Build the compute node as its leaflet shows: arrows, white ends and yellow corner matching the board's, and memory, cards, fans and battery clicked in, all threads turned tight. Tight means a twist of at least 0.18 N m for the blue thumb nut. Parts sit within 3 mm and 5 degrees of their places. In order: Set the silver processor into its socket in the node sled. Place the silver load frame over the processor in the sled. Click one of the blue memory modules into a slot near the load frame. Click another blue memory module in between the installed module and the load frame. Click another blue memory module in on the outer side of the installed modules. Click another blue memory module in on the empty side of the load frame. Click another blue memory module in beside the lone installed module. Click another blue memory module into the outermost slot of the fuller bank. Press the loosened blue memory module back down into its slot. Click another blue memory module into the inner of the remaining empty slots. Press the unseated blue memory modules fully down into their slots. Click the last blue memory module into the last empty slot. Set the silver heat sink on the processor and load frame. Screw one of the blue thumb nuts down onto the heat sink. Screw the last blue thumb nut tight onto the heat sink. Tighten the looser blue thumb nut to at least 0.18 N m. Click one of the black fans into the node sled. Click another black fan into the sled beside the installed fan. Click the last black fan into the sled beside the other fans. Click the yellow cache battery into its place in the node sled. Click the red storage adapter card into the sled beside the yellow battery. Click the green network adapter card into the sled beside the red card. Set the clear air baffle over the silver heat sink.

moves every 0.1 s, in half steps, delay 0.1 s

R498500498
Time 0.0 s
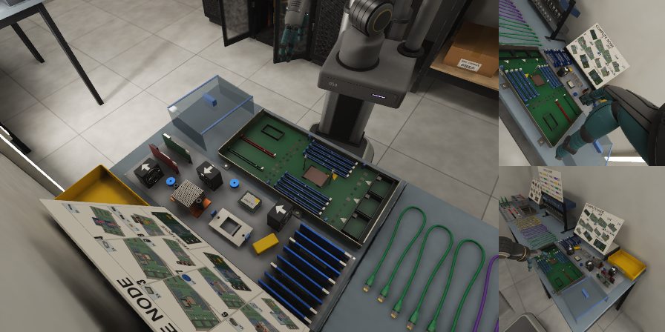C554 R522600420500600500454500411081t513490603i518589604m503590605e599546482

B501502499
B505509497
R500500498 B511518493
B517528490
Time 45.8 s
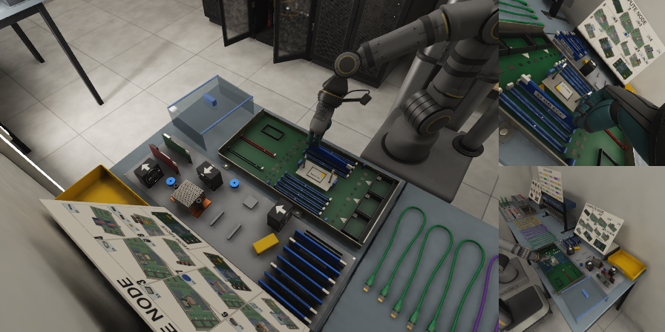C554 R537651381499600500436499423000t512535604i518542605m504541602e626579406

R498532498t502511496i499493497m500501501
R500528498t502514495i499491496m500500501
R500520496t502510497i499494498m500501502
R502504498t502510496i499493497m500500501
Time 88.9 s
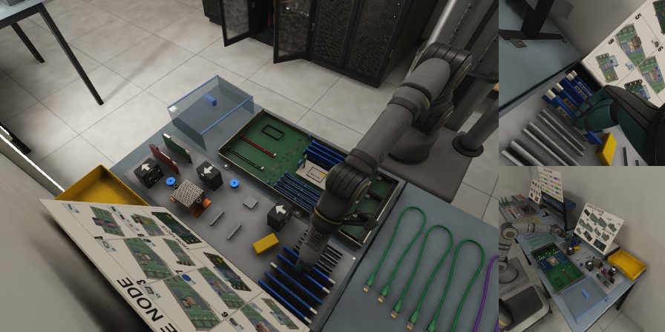C554 R522657300497600497436496423001t513532606i518546606m503546606e591589377

hold
Rt501508497
hold
hold
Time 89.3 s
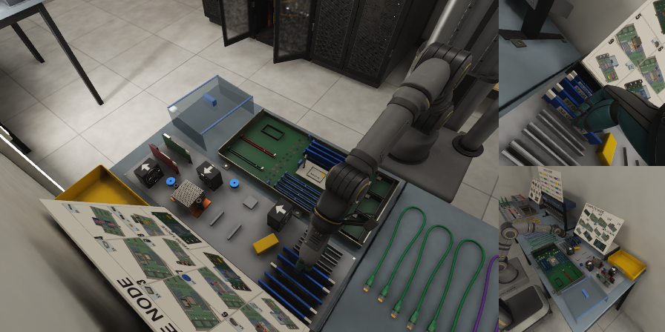C554 R522657300497600497436496423001t513533605i518546606m503546605e591589377

R500506500
R500494500
R500478500
R500446500
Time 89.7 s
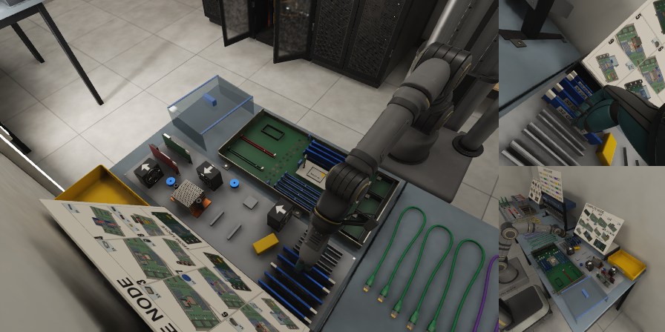C554 R522657300497600497436496423001t513533605i518546606m503547605e591589377

R500416504
R502396518
R503398540502500502500
R507424578504500504500
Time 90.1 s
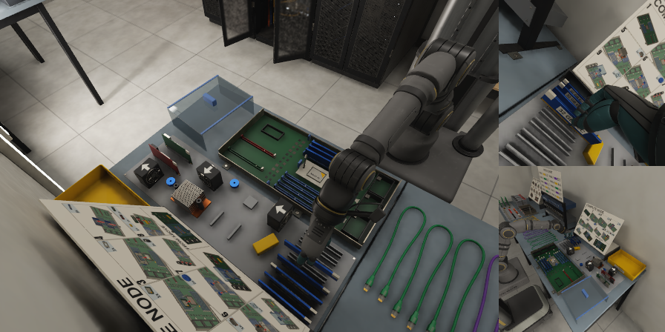C554 R523645301498600497436497423001t513533605i518546606m503547605e593588379

R511460613507500505500
R516490637507500505500
R517506647507500507500
R517514649507502507500
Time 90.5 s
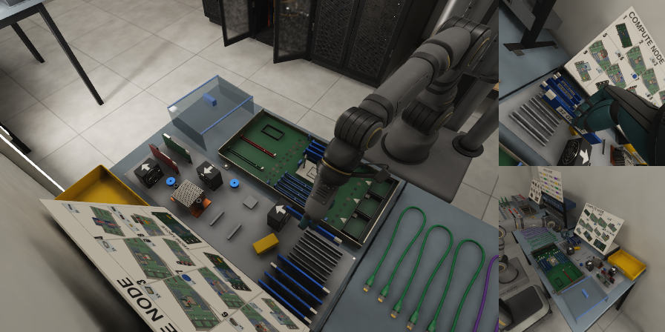C554 R524635318495600500436497423001t513533605i518546606m503547605e602582389

R517520647507502507500
R515536631507502505500
R513552611506500503500
R508564570
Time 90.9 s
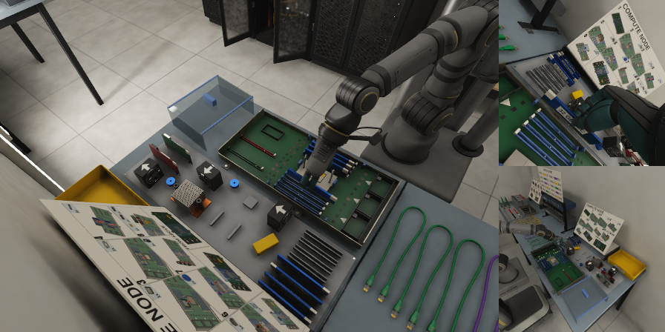C554 R528638344490599504436496423001t513533605i518546606m503547605e615579400

R502560536
R499542510
hold
hold
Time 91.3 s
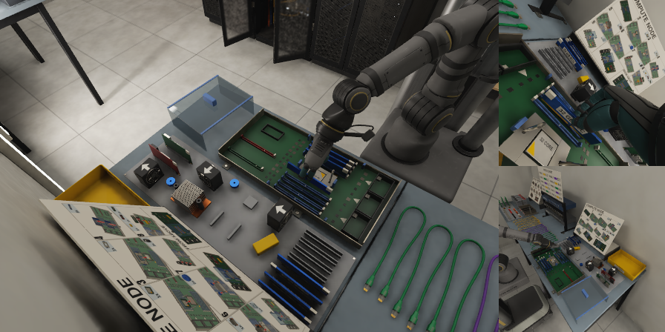C554 R529648353489599505436497423001t513533605i518546606m503547605e617578402

hold
hold
Rt500507498m500497499
hold
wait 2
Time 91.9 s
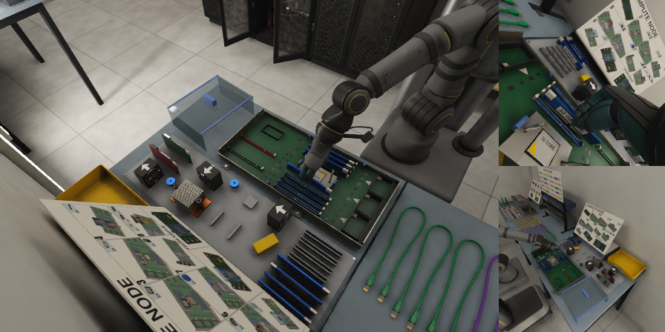C554 R529649353489599506436498423001t512533605i518546606m503547605e616578402

R502506498499502506500
R502512500495504509500
R502514500495502509500
R500512500
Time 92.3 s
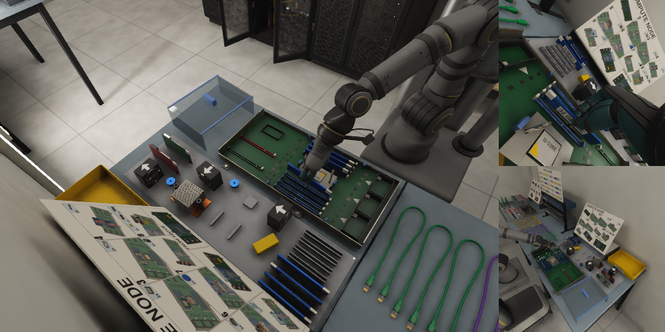C554 R529650353486599504435494424001t512533605i518546606m503547605e617578402

R500510500500496502500
R500508498500494500500
R498506498500502500500
R498504498500510500500
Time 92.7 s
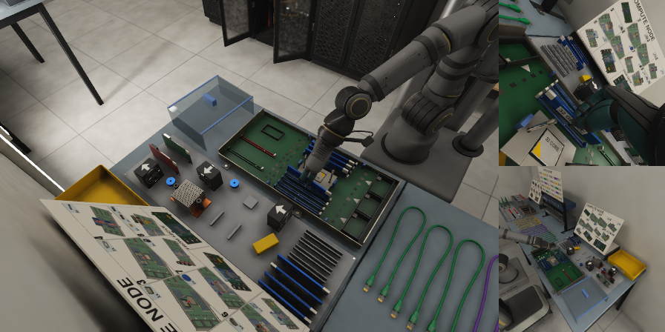C554 R529652353485599503437493423001t512533605i518546606m503547605e617578402

R498504500500508500500
R500504500500500500500
hold
R500504500
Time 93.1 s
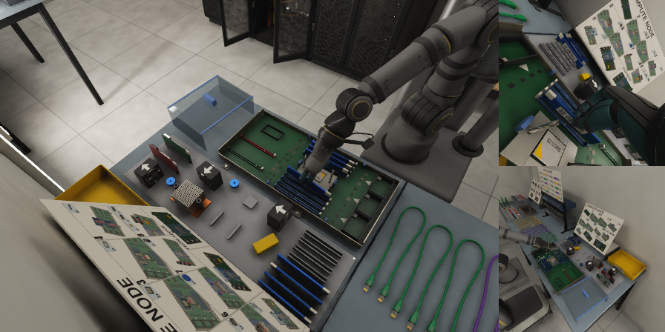C554 R529653353485599504434493425001t512533605i518546606m503547605e617578402

R502504498
hold
R502502498500500498500
R500504500498500496500
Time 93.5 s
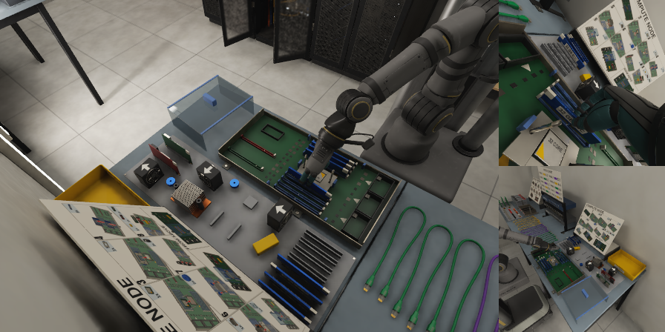C554 R529653353485599504435493425001t512533605i518546606m503547605e617578402

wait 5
Rt502507498m500497498
hold
hold
Rt502506498i500497498
Rt501502499i500499499m500499499
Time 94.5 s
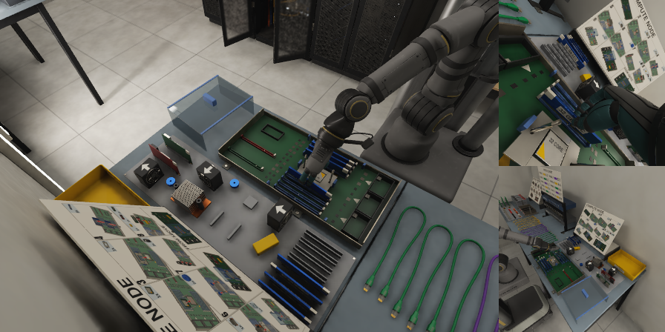C554 R529654353486599503435493425001t512533605i518546606m503547605e617578402

Rt500499500i500501500m500501500
R500502498t500499500m500501500
Rt500498500i500502500m500502500
Rt500497500i500502500m500503500
Rt500496500i500504500m500504500
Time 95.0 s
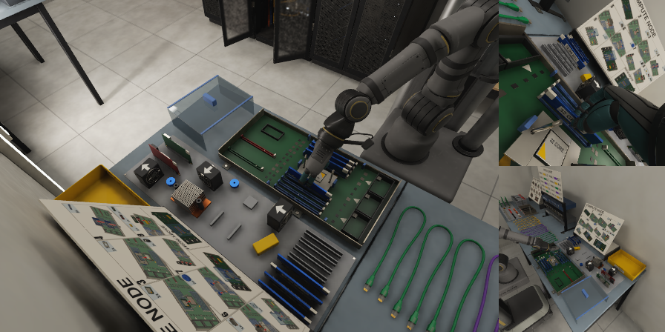C554 R530654353486599503435493425004t512531605i518547606m503548605e617578402

Rm500502500
Rt501499500i500502500m500500501
hold
R498498500i500499500
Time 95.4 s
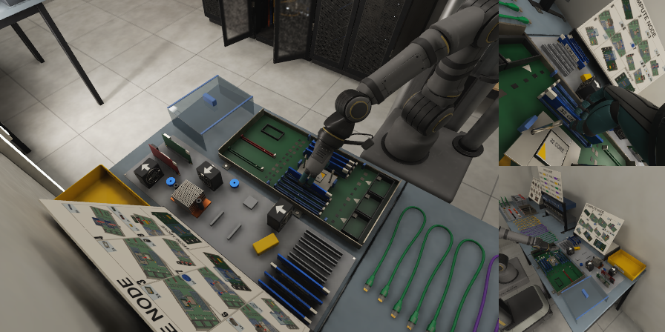C554 R530654353486599503435493425010t512528605i518551606m503551606e617578402

R498492500m501499500
R498484500
R500480498500498496500
R500478500499496490500
R500482500498496482500
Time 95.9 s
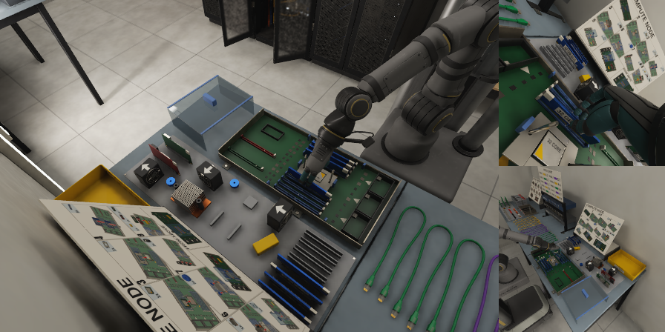C554 R530652353487599503435493425009t513528605i518550606m504550606e617578402

R500486500497496476500
R500492500498498482500
R500498500499498490500
hold
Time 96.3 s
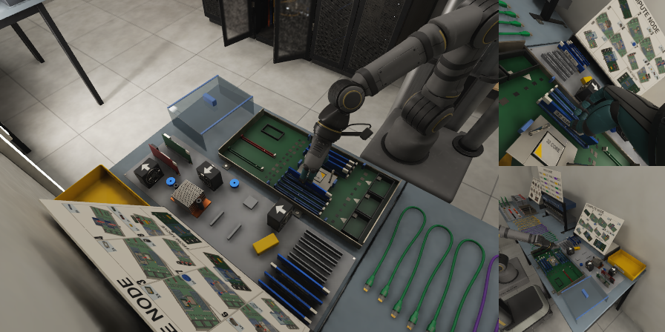C554 R530649353498600501436500423009t513528605i518550606m504550606e615579401

R500500500
hold
R498500500t500504500i500497500m500497500
R489498507t500506500i500494500m500494500
R476496517t500506500i500494500
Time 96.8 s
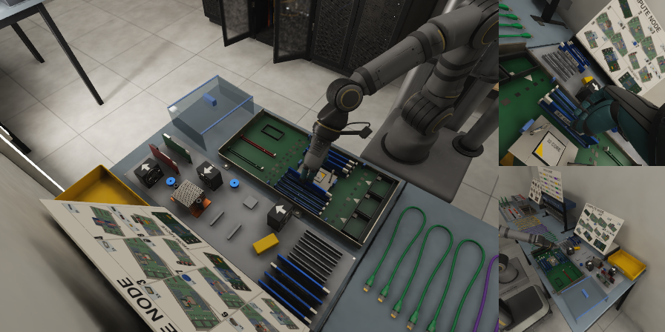C554 R530649353500600501436500423008t513529605i518549606m504549606e614579401

R465496526t500506499i500494499m500494499
R457498533t500506498i500495498m500498499
R457500533t501510496i499493497m500497498
R463504528498500498500t501511496i499493497
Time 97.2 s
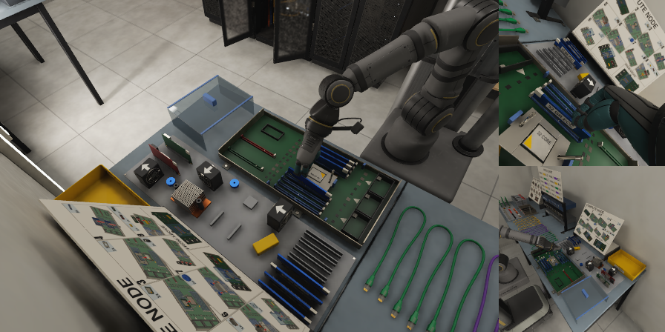C554 R525648357500600501436500423000t513535605i518543605m504543605e611579400

R476508519t501503499i500497499m500499500
R487512510
R496512502
R498512498
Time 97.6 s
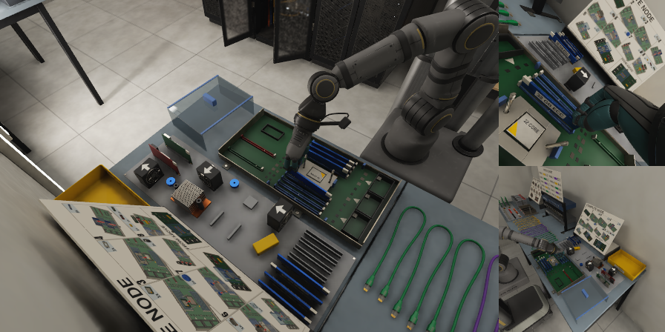C554 R520650361500600500437500423000t512536604i518543605m504542604e607579399

R498516496i499497499
R497524494m500502501
R498534496502500500500t501506499i499496499m500502502
R500540496t501511496i499493497m500501501
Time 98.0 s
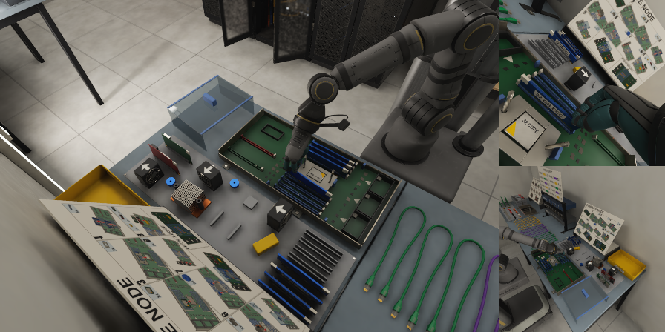C554 R520651360500600500436499423000t513535604i518543605m504539603e607579398

R502536498t501509497i499494498
R502520496500500498500t501506498i500495498m500501501
R502510498
R502500498
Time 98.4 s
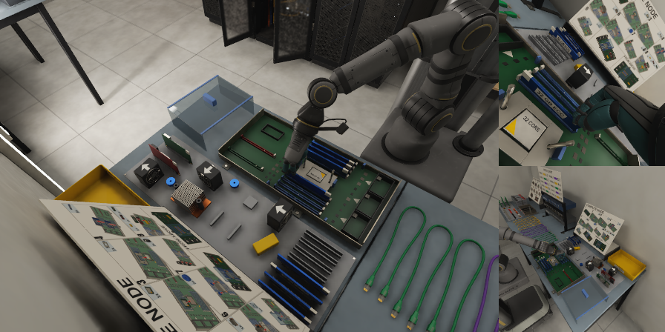C554 R520653361499600500436499423000t512537604i517543606m504540603e606580398

R502486496
R502474496
R500474498t501508497i499494498m500499500
Rt502509496
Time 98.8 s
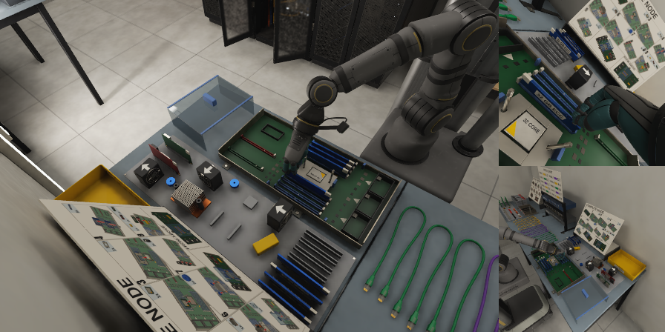C554 R520651360500600500436500423000t512536604i518543605m504542604e606580398

R500496500t502510496i499493497m500498499
Rt502511496i499492497
Ri499491496m500497498
R500498498t502512495
R499480494t501507497i498495497m500500499
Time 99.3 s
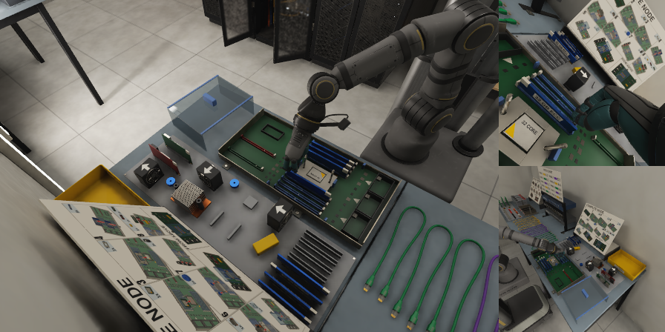C554 R520650360500600500436500423000t512538604i519542605m504541604e607579398

R498462482t501498499i499502499m500505500
R498460444t500490500i500508500m500509501
R497472400t500490501i500508501
R496488364498500502500i500506501
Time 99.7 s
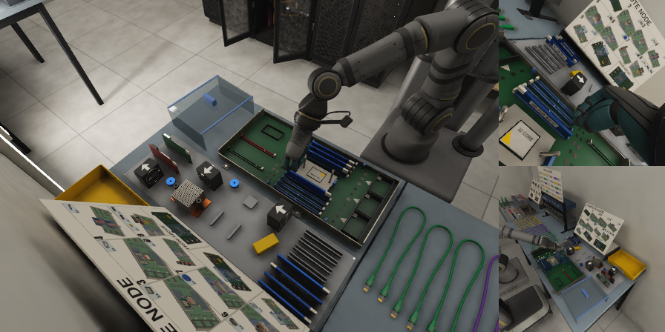C554 R520645357500600500436500423000t512535603i518545605m503546604e607579398

R497494351
R499498347t501499501
R499498347496500502500t501500500
R497498347
